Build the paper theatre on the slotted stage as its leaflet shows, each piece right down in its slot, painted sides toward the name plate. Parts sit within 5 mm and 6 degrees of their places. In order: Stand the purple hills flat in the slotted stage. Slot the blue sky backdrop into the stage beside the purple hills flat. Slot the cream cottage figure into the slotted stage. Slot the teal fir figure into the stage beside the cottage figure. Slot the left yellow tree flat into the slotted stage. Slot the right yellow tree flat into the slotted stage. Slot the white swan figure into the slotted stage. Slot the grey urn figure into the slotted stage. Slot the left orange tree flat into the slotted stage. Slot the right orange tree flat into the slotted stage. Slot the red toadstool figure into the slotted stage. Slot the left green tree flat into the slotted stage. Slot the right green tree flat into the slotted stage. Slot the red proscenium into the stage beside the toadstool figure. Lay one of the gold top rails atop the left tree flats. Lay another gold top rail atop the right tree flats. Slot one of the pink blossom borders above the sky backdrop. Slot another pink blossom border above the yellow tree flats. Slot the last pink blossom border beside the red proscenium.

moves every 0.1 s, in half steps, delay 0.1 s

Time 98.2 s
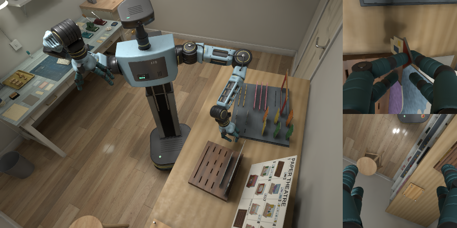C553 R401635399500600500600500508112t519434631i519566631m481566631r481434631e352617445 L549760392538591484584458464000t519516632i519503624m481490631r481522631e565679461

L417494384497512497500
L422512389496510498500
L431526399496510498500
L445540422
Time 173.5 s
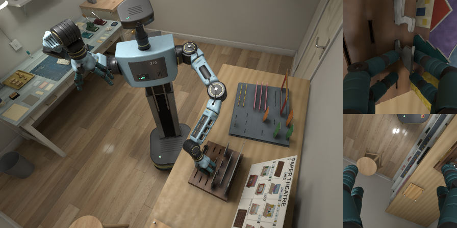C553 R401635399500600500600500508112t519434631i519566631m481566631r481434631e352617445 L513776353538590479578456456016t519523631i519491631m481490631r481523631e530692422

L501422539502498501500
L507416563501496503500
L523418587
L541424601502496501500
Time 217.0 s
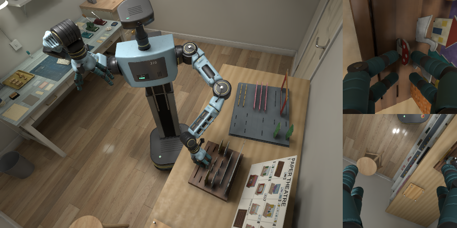C553 R401635399500600500600500508112t519434631i519566631m481566631r481434631e352617445 L508775364536591478580458457016t519523631i519491631m481490631r481522631e536694427

L528394531
L547388543502496501500
L567390549504496502500e570444552
L583398551503494503500e572446566
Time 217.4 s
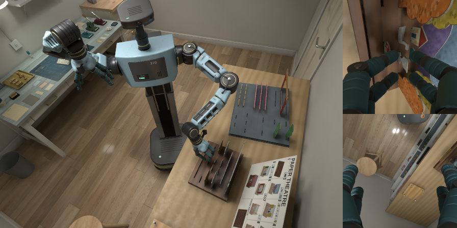C553 R400635399500600500600500508112t519434631i519566631m481566631r481434631e352617445 L513758369536591479580458457016t519523631i519490631m481490631r481522631e545687431

L596408552503494503500e571448576
L607418550503494503500e565462585
L614426548505494504500e557468588
L622434545506494502500
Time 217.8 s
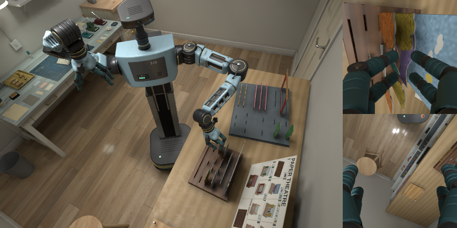C553 R401635399500600500600500508112t519434631i519566631m481566631r481434631e352617445 L529743377534592480582461459016t519523631i519490631m481490631r481522631e557679443

L625442544504494502500
L628450541503494503500
L631460538503494503500
L636470536503494503500
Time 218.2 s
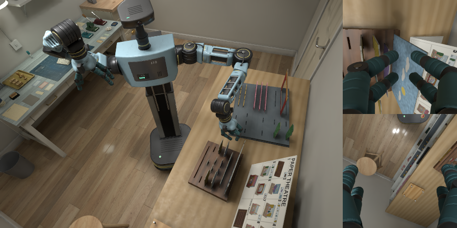C553 R401635399500600500600500508112t519434631i519566631m481566631r481434631e352617445 L549734383533593483585463461016t519523631i519490631m481490631r481522631e565675459

L638482532502494501500
L637494530502494501500
L634504526502494501500
L621510521
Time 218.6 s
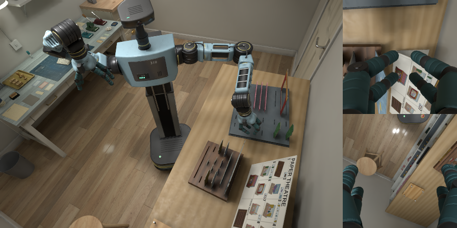C553 R401635399500600500600500508112t519434631i519566631m481566631r481434631e352617445 L572732388531594486586466463016t519523631i519490631m481490631r481522631e568674471

L605514517
L583512514500498500500
L561510510
L534506507
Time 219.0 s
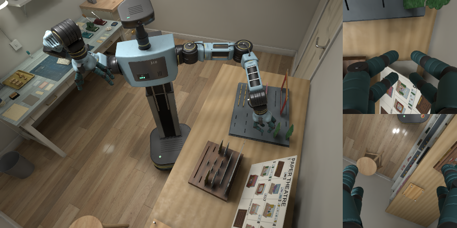C553 R401635399500600500600500508112t519434631i519566631m481566631r481434631e352617445 L589734391530594487587467464016t519523631i519490631m481490631r481522631e568674474

L516502504
hold
hold
hold
hold
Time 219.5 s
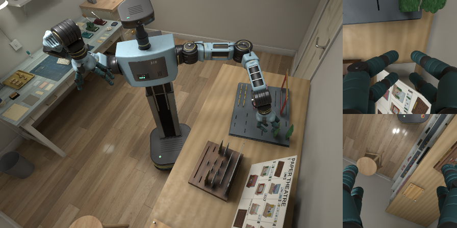C553 R401635399500600500600500508112t519434631i519566631m481566631r481434631e352617445 L593735391531594487587467465016t519523631i519490631m481490631r481522631e568674474

hold
L495498502
hold
L495498502
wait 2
R497500503
R497510503e502512496 L497508501e499508497
R497526503e502528496 L497524501e499526497
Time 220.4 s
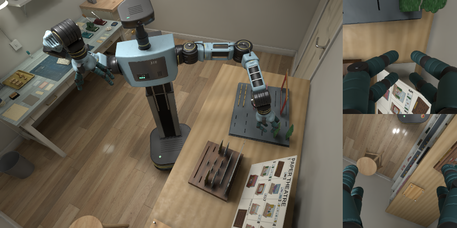C553 R401635399500600500600500508112t519434631i519566631m481566631r481434631e352617445 L592735391531594487587466465016t519523631i519490631m481490631r481522631e568674474

R497546503e499544497 L497542501e499542497
R497558503e496554498 L497556501e499552497
R497562503e496556498 L497560501e499554497
R497558503e498556499 L497558503e499554497
